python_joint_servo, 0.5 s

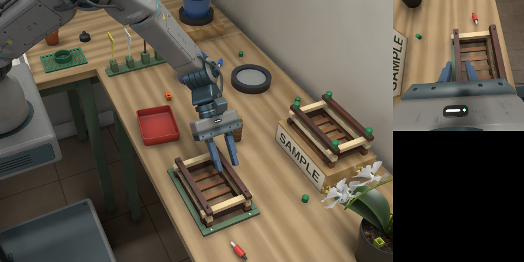R joints 42 47 23 105 -88 52 -45, 515 -357 64, -1 -66 -75, -100 2 -1, 33. Torso joints 539. Base. Camera 129 -933 828, 34 64 -69, 89 -46 1
arm.servo_j([0.732, 0.820, 0.398, 1.836, -1.528, 0.908, -0.780])
arm.gripper.move(0.033)
torso.move(0.539)
base.move(0.000, 0.000, 0.000)

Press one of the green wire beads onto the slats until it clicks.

arm.servo_j([0.774, 0.758, 0.436, 1.785, -1.487, 0.901, -0.946])
